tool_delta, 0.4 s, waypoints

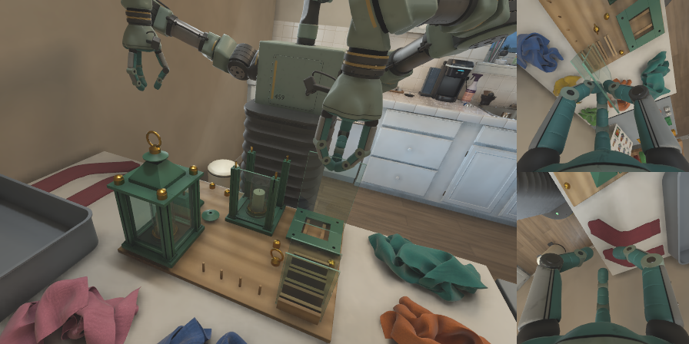R -307 169 753, 0 100 0, -98 0 -22, 34, tips 0 -25 146, 22 13 146, -22 13 146. L 157 194 393, 0 100 2, 36 -2 93, 0, tips 0 8 146, 5 -5 146, -5 -5 145. Base. Camera 530, 5 50 87, 100 -9 0

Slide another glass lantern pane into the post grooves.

R500500500500500500501i500501500m500500500 L561573457500500500522t500478486i476515479m524515480 B500500500
